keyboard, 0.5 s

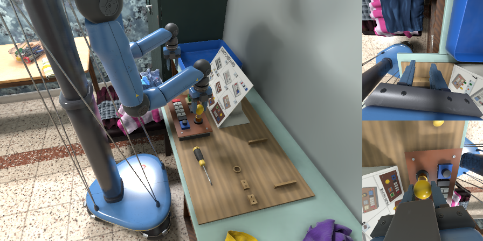R 87 747 853, 0 100 0, -94 0 -35, 42. L -51 750 1235, 0 100 0, 100 0 7, 37. Base. Camera 1681, 0 69 72, 100 0 0

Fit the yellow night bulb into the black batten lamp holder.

R> f22 w1 x6
